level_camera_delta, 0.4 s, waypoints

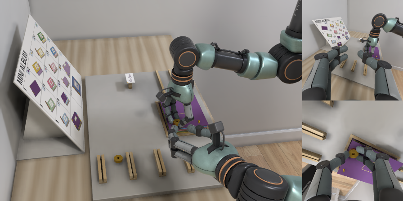R 103 695 854, 0 100 0, -62 0 79, 14, tips 0 -16 145, 12 16 146, -12 15 146. L 88 509 587, -45 20 87, 89 0 46, 23, tips 0 21 145, 12 -20 146, -12 -19 146. Base. Camera 1554, 2 59 81, 100 -3 0

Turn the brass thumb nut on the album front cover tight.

R498501499501605500486t500521489i500484493m500485493 L500500500500500500501t500500500i500500500m500500500 B500500500
